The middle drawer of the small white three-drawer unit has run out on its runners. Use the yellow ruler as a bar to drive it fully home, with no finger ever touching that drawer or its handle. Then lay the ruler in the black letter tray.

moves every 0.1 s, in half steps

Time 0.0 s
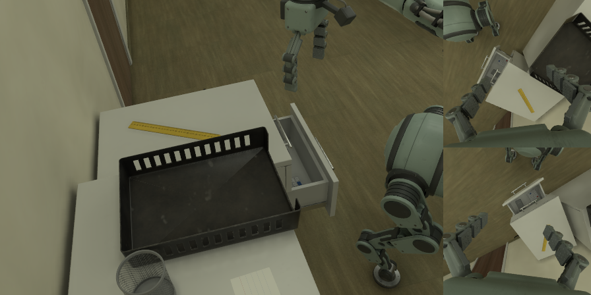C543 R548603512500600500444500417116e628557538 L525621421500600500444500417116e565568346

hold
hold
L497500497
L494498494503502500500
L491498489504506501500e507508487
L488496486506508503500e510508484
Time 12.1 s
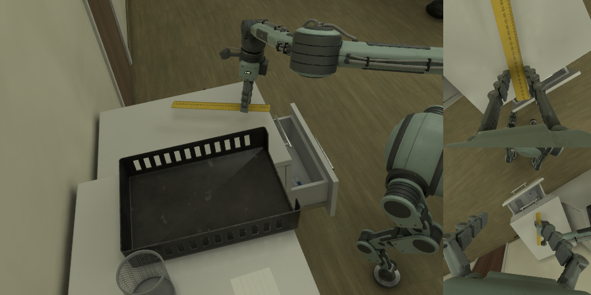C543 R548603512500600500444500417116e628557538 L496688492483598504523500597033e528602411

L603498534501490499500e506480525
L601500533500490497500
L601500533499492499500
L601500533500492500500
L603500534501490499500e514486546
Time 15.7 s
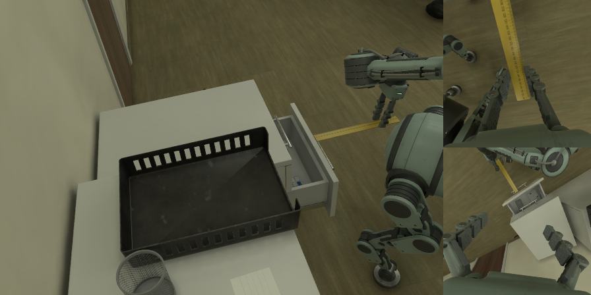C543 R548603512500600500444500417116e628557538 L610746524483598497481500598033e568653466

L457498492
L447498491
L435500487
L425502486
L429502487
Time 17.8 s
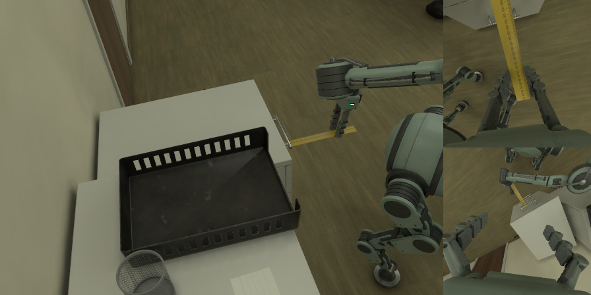C543 R548603512500600500444500417116e628557538 L570746516483598497481500598033e548647450

L516494504
L533488506
L555476511
L571462515
L567436511
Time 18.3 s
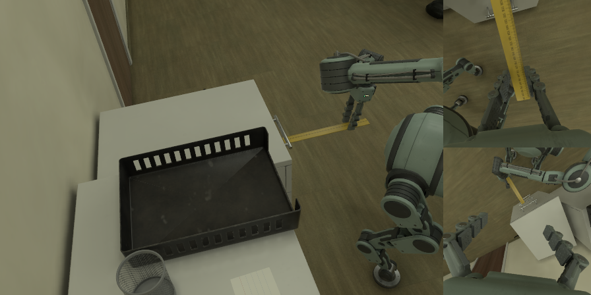C543 R548603512500600500444500417116e628557538 L584739519482598497481500598033e551646454

L550414509e499456521
L526398505e488442513
L506392503
L494390497
L490390496
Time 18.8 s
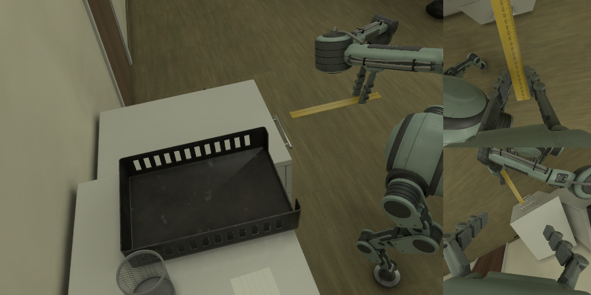C543 R548603512500600500444500417116e628557538 L588710519483598497481499598033e548632456

L484390490
L477394484e474438478
L465400472e468440464
L455406463e465446453
L448416453e463452440
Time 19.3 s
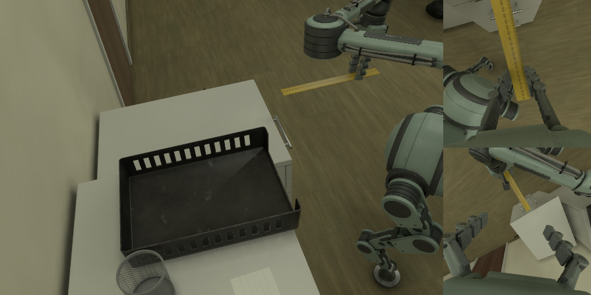C543 R548603512500600500444500417116e628557538 L579683512483598498481499598033e539617448

L441424446e463458432
L434434439e464462422
L426444435
L425454431
L423456430
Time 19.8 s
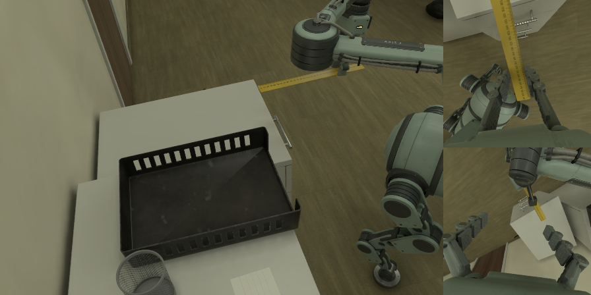C543 R548603512500600500444500417116e628557538 L561667495483599498481499598033e530608425

L422460428
L422462428
L423464430e495484404
L422464428e501486404
L423466427e506492409
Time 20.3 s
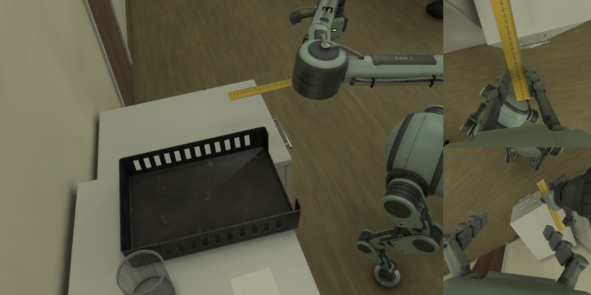C543 R548603512500600500444500417116e628557538 L541657477483599497481499598033e527604398

L423466427e511494413
L422468428e514498419
L422470428e517500425
L422472428e520498430
L422472428
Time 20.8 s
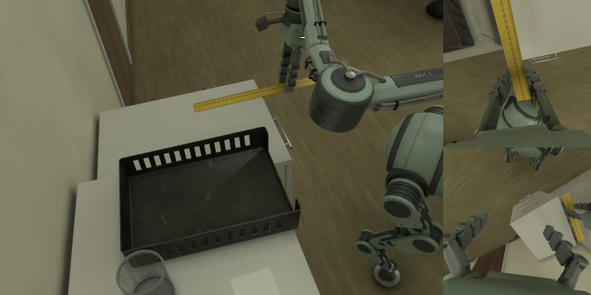C543 R548603512500600500444500417116e628557538 L520649457483599497481499598033e531603375

L422474425
L425476422
L432476418
L439480411
L450486405
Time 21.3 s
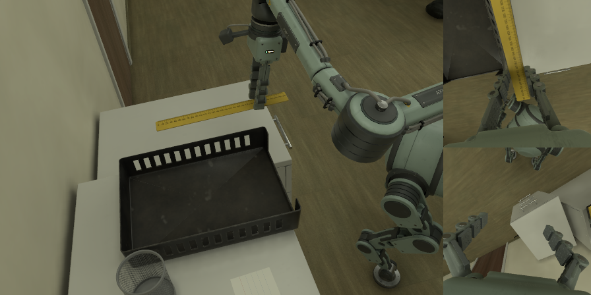C543 R548603512500600500444500417116e628557538 L499642432483599497481499598033e538606359

L464490399
L479494394
L493502391
L499512391
L499524397
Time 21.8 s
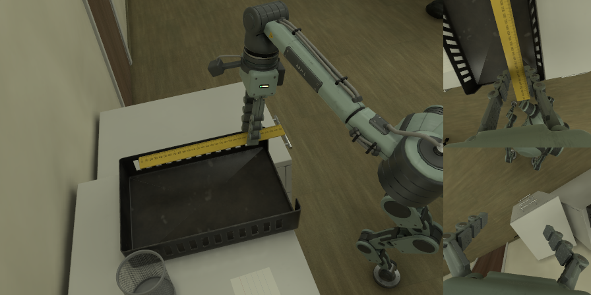C543 R548603512500600500444500417116e628557538 L495643403482598497481499598033e551610341

L494550417
L487572441
L485574466
L484564485
L487548496
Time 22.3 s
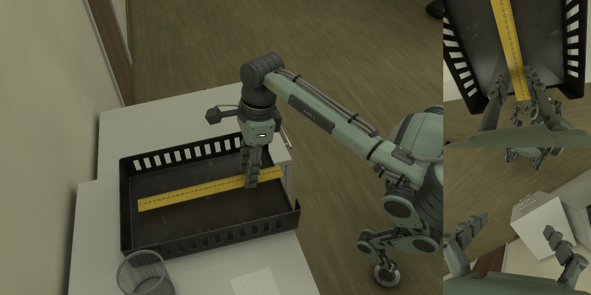C543 R548603512500600500444500417116e628557538 L491660391483598497481500598033e560614333

L490532499
L497516500
hold
L500498500
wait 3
L500500500
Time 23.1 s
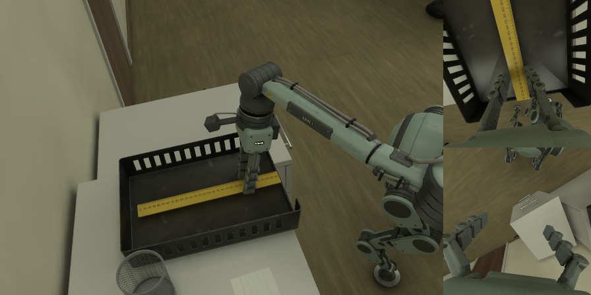C543 R548603512500600500444500417116e628557538 L491663391483598497481500598033e560614333

L496504499
L493506499
L493506499
L494504497
L494504497
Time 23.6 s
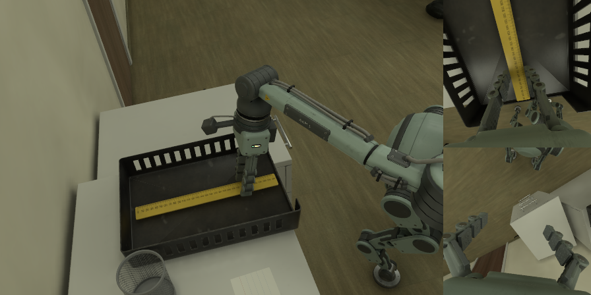C543 R548603512500600500444500417116e628557538 L489664391483598497481500598033e560614333

L496506499
L497510500
L500510500
L500510500
L500510500
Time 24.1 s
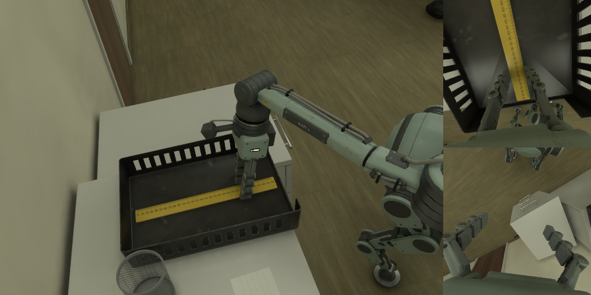C543 R548603512500600500444500417116e628557538 L488667391483598497481500598033e560614333

L500512500
L500500500
hold
hold
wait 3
L500500500500500500519
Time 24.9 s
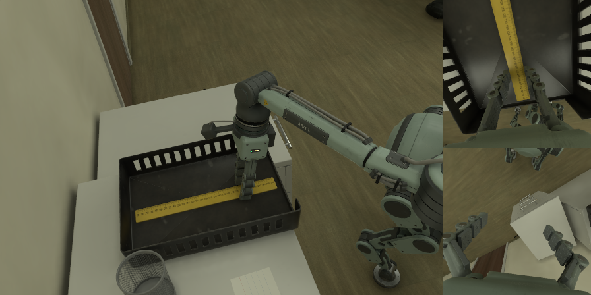C543 R548603512500600500444500417116e628557538 L488667391483598497481500598033e560614333

hold
hold
hold
hold
hold
hold
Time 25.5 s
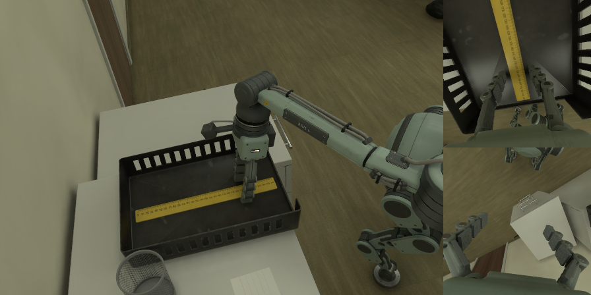C543 R548603512500600500444500417116e628557538 L488667391483598497481500598052e560614333

L500490500
L500474500
L506452503
L514432503500500500540
L530424506499500499540
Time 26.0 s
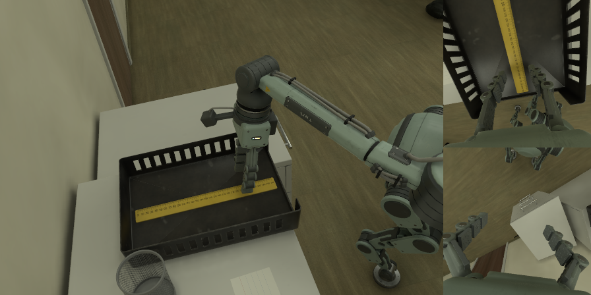C543 R548603512500600500444500417116e628557538 L490657391482598497481500598052e559614333

L544424509499500499540
L548436510500500500540
L545450507501500499540
L536466506500500497540
L524478504499500499533
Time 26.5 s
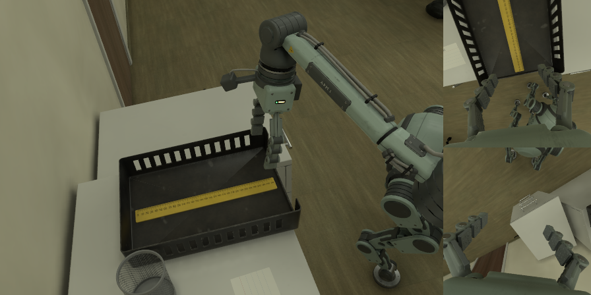C543 R548603512500600500444500417116e628557538 L501641393483598497481500598096e560613332

L514488503
hold
hold
hold
hold
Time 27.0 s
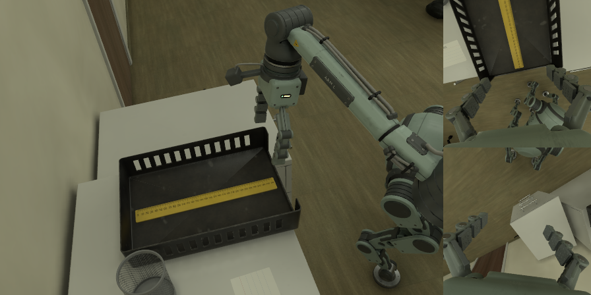C543 R548603512500600500444500417116e628557538 L503640393483598497481500598116e560613332

hold
hold
hold
hold
hold
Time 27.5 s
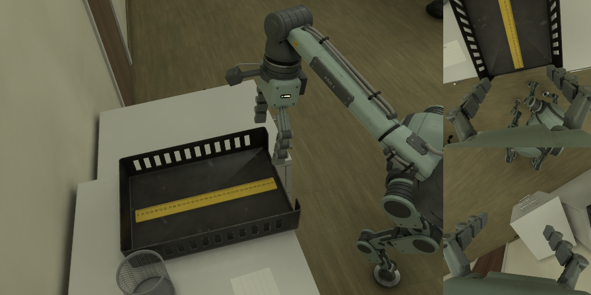C543 R548603512500600500444500417116e628557538 L503640393483598497481500598116e560613332

hold
hold
hold
hold
hold
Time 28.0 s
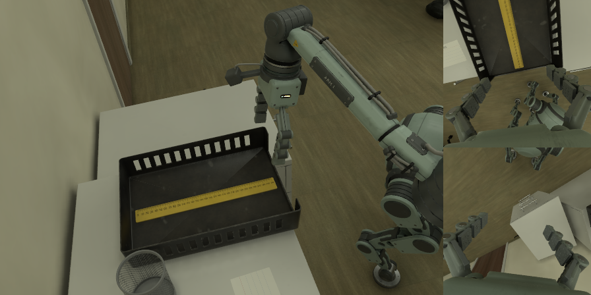C543 R548603512500600500444500417116e628557538 L503640393483598497481500598116e560613332

done
